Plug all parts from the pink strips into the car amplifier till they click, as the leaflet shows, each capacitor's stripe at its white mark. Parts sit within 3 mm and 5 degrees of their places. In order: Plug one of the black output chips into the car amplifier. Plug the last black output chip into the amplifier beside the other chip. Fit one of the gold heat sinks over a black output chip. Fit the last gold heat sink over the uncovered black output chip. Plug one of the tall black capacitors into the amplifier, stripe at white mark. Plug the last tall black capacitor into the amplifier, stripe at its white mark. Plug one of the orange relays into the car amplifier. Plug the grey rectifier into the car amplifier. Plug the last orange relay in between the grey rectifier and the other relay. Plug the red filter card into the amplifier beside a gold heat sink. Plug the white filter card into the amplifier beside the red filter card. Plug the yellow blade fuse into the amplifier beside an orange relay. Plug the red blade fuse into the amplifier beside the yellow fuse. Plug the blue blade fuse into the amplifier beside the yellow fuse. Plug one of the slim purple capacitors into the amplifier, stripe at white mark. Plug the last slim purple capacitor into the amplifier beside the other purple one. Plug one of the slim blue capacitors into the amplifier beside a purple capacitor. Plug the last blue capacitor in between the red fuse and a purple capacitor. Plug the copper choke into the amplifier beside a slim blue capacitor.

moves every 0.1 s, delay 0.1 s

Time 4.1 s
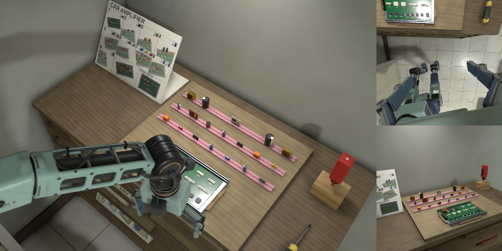C551 R484720350500600500593500462138e409623311

hold
B504500498
B513499492
B525498483
B538496475
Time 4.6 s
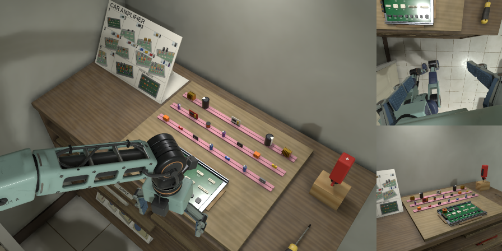C551 R486719352500600500592500461138e410623313

B548495469
B556494464
B560494461
B562494459
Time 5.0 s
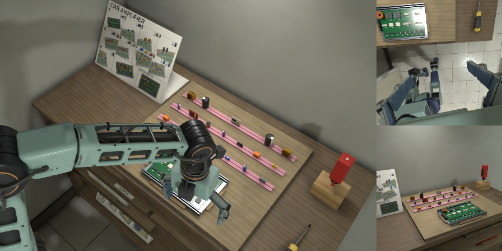C551 R502719361500600500588500452138e422623329

B559494461
B556494463
B551494467
B541496473
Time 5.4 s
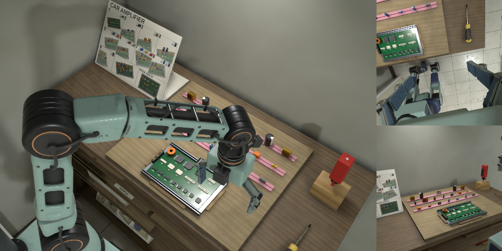C551 R525720371500600500581500441138e443623351

B532497479
B519499487
hold
hold
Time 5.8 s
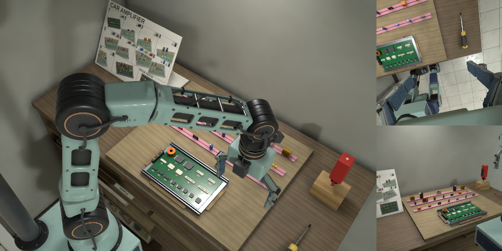C551 R533720374500600500578500437138e450623358

hold
hold
hold
hold
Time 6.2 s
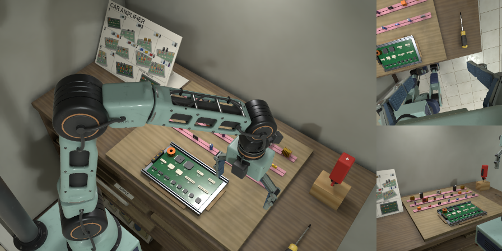C551 R532720373500600500578500437138e449623357

R500500501500499500500
R501499509500496500500
R503499519500491500500
R505507532500483500500
R507516544500477500460
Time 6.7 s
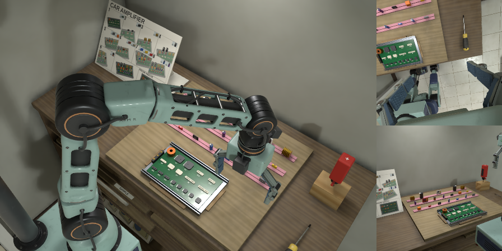C551 R532719377500600500582500443138e451623358

R507523548500476500460
R507525547500476500460
R507526546500476500460
R507527546501477499460
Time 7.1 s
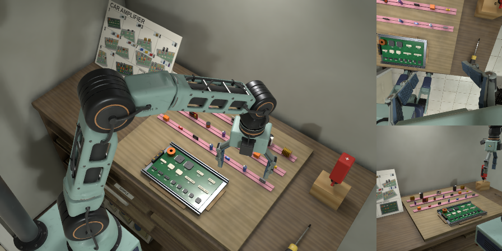C551 R535728398499600499597500476112e460626366

R506528546501477499460
R506528545501477500460
R507529545501477500460
R508530545501477499469
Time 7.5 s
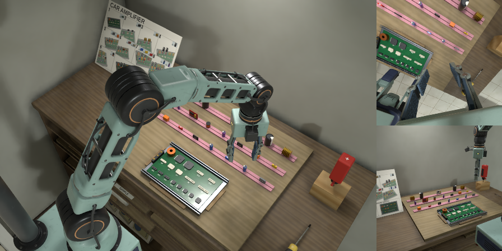C551 R538741418499600499599501512054e472633375

R507530544500478499500
R506531544500478499500
R506532544501478500500
R506532542501479500500
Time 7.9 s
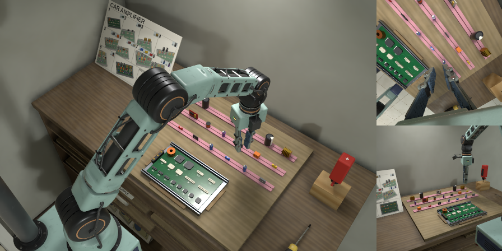C551 R541756440499600499587501549023e485648389

R507534541501479499500
R506534538501480499500
R504531528501485499500
R503525518501491499500
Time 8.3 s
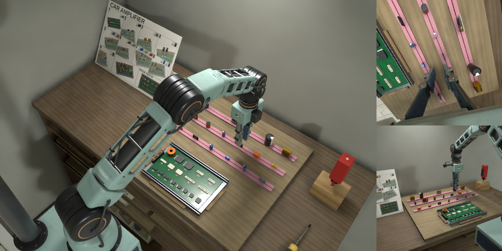C551 R543769456499600499570502572023e491661398

R503516508501496499500
R501509502
R501503499
hold
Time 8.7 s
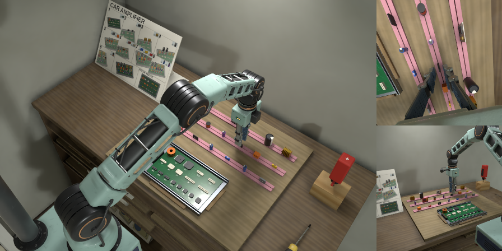C551 R544778461500600499563501577023e494667402

R501500500
hold
R500501500
R499504500
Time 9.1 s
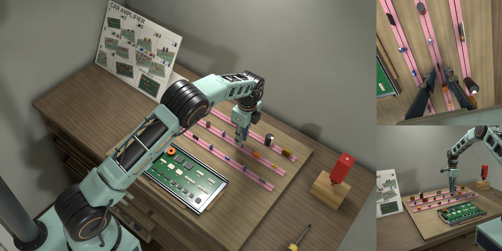C551 R544778461500600499563500577023e494667402

R499508501501500500500
R499511501
R500511500
R500509500
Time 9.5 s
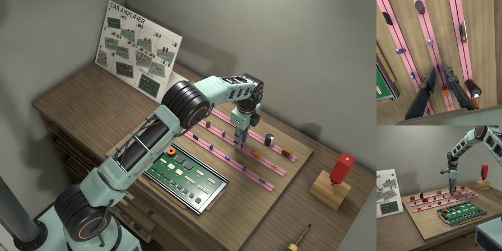C551 R544781461500600500563500577023e494668402

R500506500
hold
R500501500
R500500500500500500477
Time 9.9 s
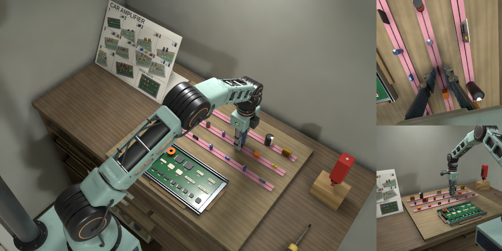C551 R544784461500600500563500577023e495670402

hold
hold
hold
hold
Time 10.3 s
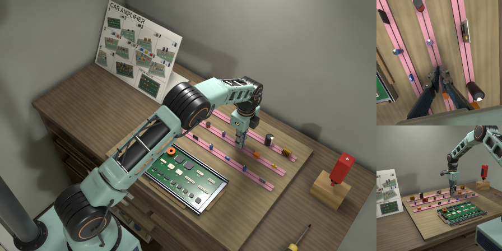C551 R544784461500600500563500577004e495670402

hold
R500499500
R500496500
R500492499
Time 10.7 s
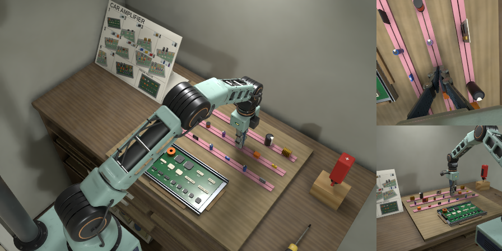C551 R544783461500600500563500577003e495670402

R496488494
R491485487
R483484476
R476486467
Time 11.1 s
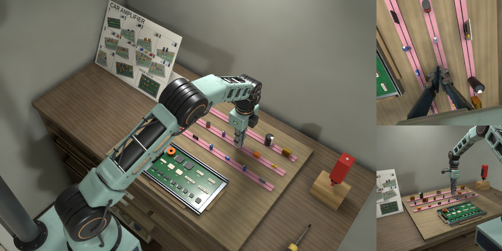C551 R540777455500600500563499577003e492660397

R473489461
R472491460
R472494459
R472496461
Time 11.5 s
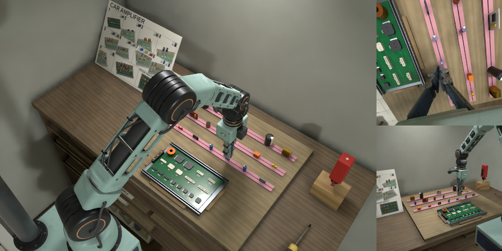C551 R529773440501600501563499577003e486648389

R473500460
R474503462499500501500
R481508472
R489511484
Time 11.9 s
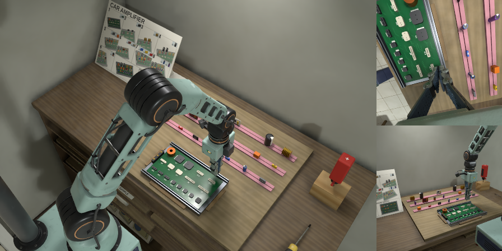C551 R518773423500600501563499577003e479639379

R495510493
R499507499
hold
hold
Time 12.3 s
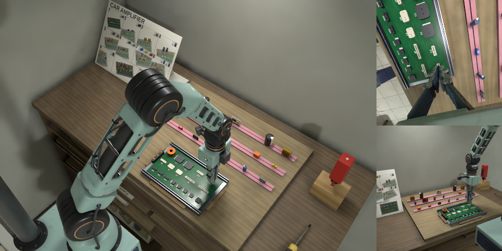C551 R516777420500600500563500577003e479639379

R500500500
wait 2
R500501500
R499502500
R499504500
R500505500
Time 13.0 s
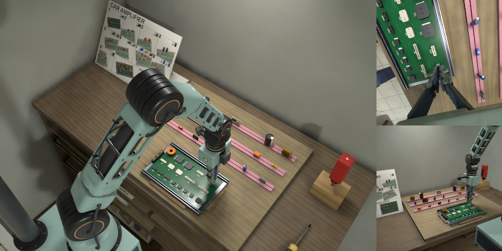C551 R516778421500600500563500577003e479639379

R500505500
R500506500
R500507500
R500508500
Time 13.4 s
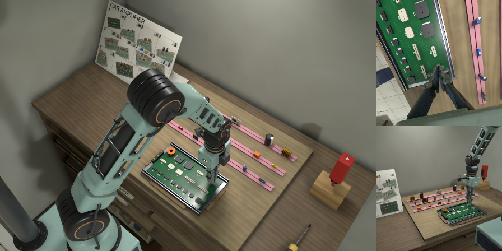C551 R516779420500600500563500577003e480640380

hold
hold
R500503500
R500502500
R500501500
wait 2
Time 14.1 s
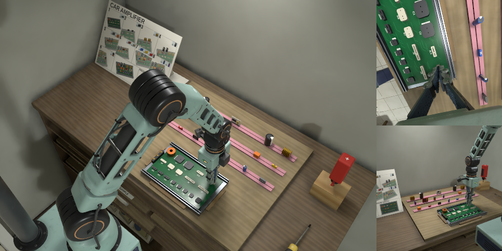C551 R516780420500600500563500577003e480640380

R500501500500500500510
hold
hold
hold
R500495500
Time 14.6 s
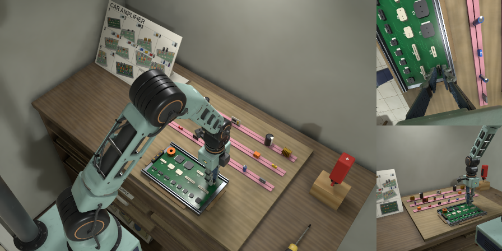C551 R516781421500600500563500577016e481640380

R500485501
R497477511500500500507
R492475529
R488481543
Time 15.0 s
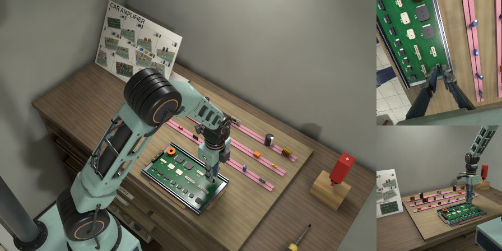C551 R515775422500600500563500577017e477638379

R487489550
R486497552
R485501553
R485506551
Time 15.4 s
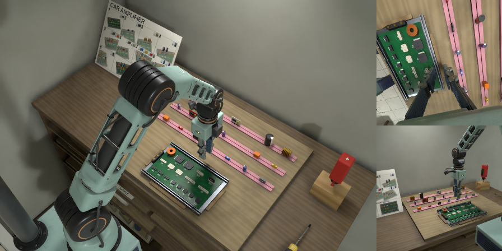C551 R509769443500600500563500577023e475640388

R486509552
R488513545
R491516531
R495515518
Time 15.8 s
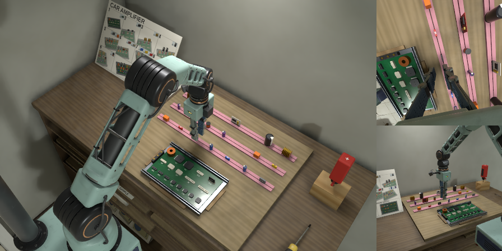C551 R503773465499600499563501577023e475649402

R499511507
R500506501
hold
hold
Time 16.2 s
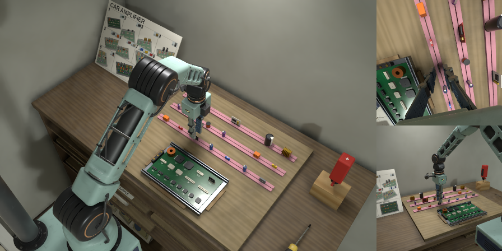C551 R502778470500600500563501577023e476653406

hold
hold
R500504500
R500508500
R501511500
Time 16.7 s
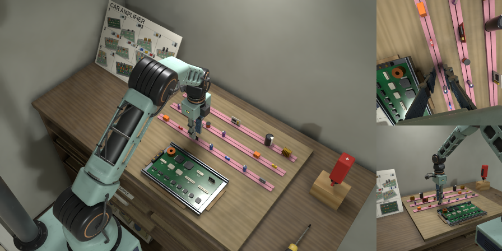C551 R502778470500600500563500577023e476653406

R501510500
R500508500
R499505500
R500503500
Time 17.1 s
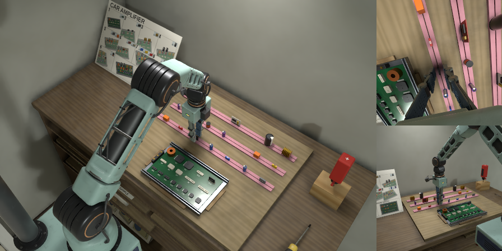C551 R502783470500600500563500577023e477655408

hold
hold
R500500500500500500477
hold
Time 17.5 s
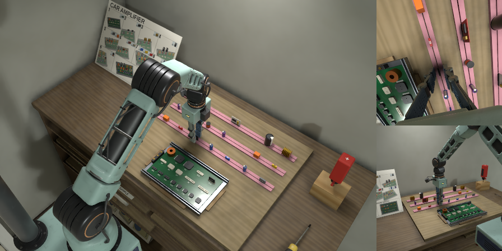C551 R502783470500600500563500577023e477656408

hold
hold
hold
hold
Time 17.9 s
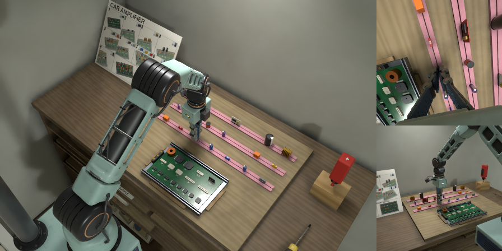C551 R502784470500600500563500577004e477656408

R500499500
R500496500
R500492498
R500487492
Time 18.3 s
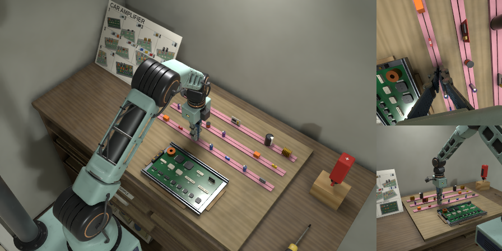C551 R502783470500600500563500577003e477655408

R501484483
R503484468
R504486456
R504489450
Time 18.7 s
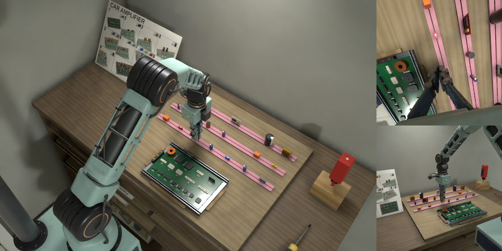C551 R502777462500600500563500577003e476648401

R505492450
R505496450
R504500452
R503506465
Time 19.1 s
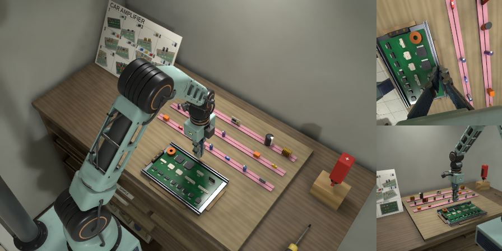C551 R505773440500600501563500577003e474639387

R502510478
R501510490
R500508497
R500504500
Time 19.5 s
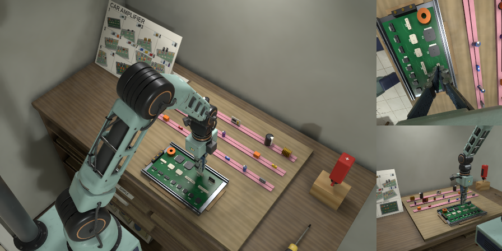C551 R505776429499600500563500577003e475638383

hold
hold
R501501500
R501502500
R500503500
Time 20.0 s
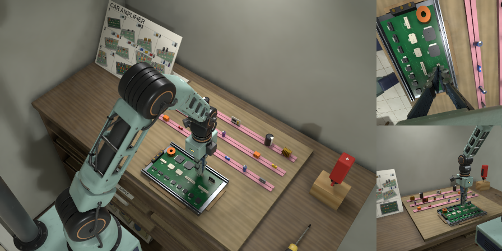C551 R506778429500600500563500577003e475638384

R500505500
R500506500
R500506500
R500507500
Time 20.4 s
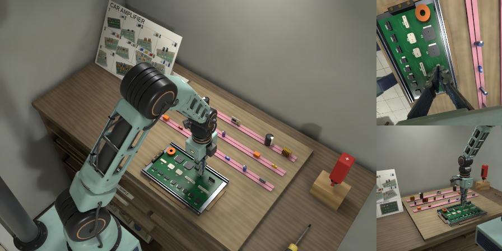C551 R506779429500600500563500577003e476639384

R500508500
R500507500
hold
R500503500
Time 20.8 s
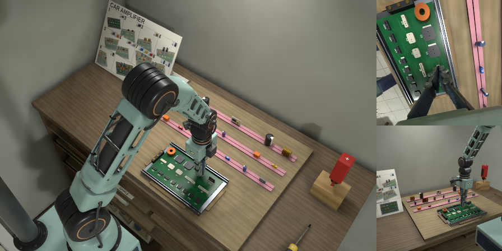C551 R506780429500600500563500577003e477640385

R500502500
hold
R500501500
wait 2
R500501500500500500510
hold
R500501500
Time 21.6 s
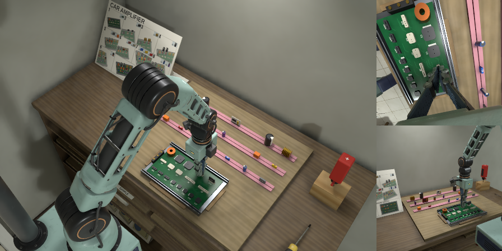C551 R506780429500600500563500577006e477640385

hold
R500495500
R500486501
R499479511501500500500
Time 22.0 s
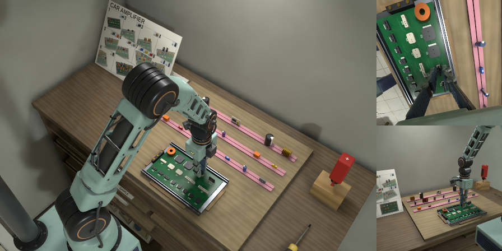C551 R506780429500600500563500577016e476639385

R498478530
R496482544501500499522
R495487551501500498500
R496491551502500498500
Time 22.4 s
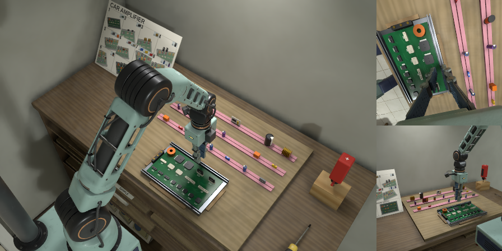C551 R505771440500600502563499577017e473638386

R496493551
R496494552502500499500
R496496552503500498500
R496497551503500498500e495517528
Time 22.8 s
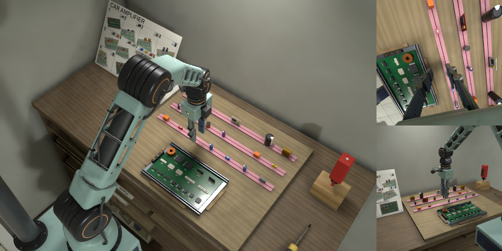C551 R503767463502600503563496577038e472644397

R496498552503500498500
R495499554
R496500553502500498500
R496502553503500498500
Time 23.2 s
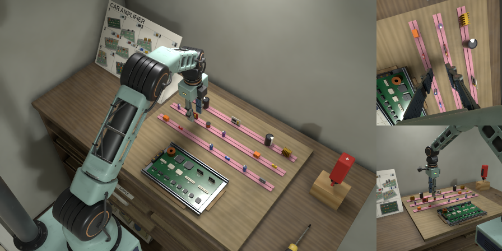C551 R501766486505600506563492577038e471653410

R496503552503500498500
R496505552503500498500
R496508552503500498500
R497511544503500498500
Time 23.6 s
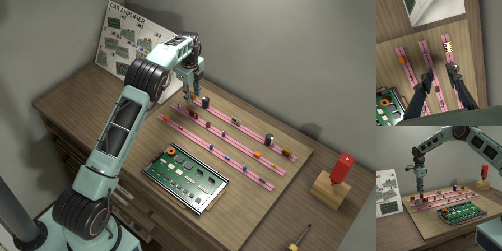C551 R499767509507599509563489577038e469669424

R498515531
R499513517
R500510507
R501505502
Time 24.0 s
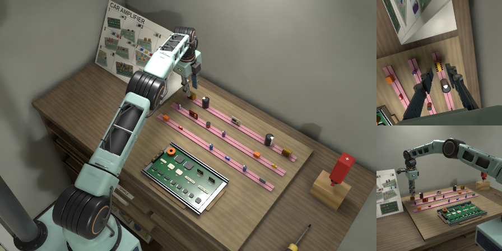C551 R497773523508599510563487577038e466688433

R501502501
hold
hold
hold
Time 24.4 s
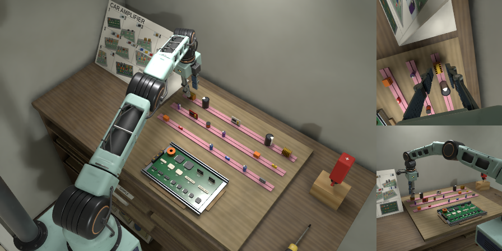C551 R497775524509599511563486576038e466689433

R500504499
R499509498500501500500
R500512498
R500511500
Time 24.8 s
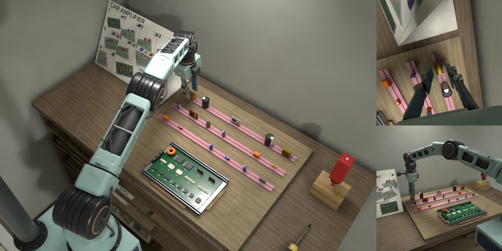C551 R497777523509599511564486576038e466689433

R500510500
R500507500
R500503500
hold
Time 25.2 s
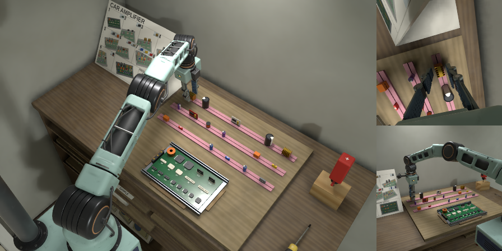C551 R497781523509599511564486576038e466691434

R500500500500500500473
hold
hold
hold
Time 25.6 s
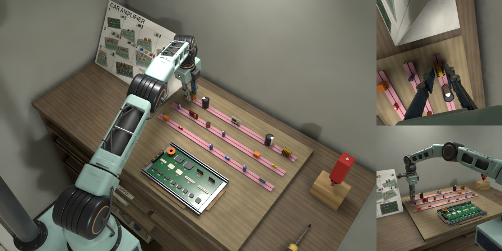C551 R497781523509599511564486576022e466691434

hold
hold
R500499500
R500493499
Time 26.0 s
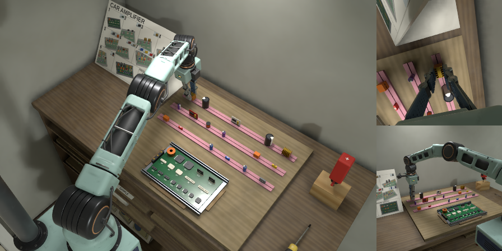C551 R497781523509599511564486576021e466691434

R500486496
R502480481499500501500
R503478465498500501500
R504481454498500502500
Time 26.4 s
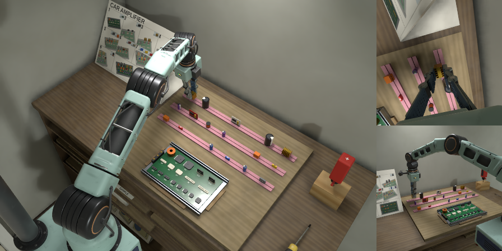C551 R498774518509599510564486576021e467683431

R504486449498500502500
R504490447497500502500
R504491448497500502500
R504493448497500502500
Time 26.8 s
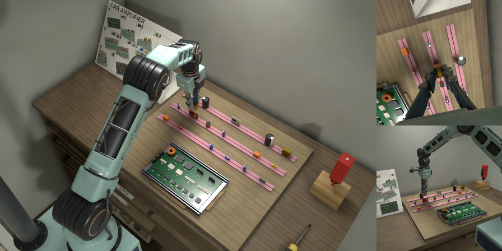C551 R500768493506599508564489576021e470656413

R504494447497499502500
R504495448497499502500
R505496447497500502500
R504497449497500502500
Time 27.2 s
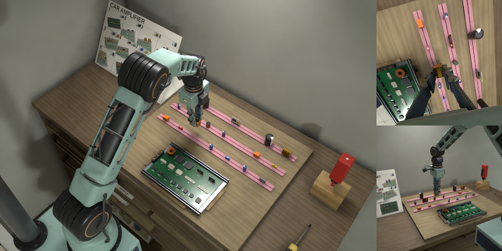C551 R502765469504600506563493577021e471644399

R504498449497500502500
R504499447497500502500
R505501447498500502500
R504504448498500502500
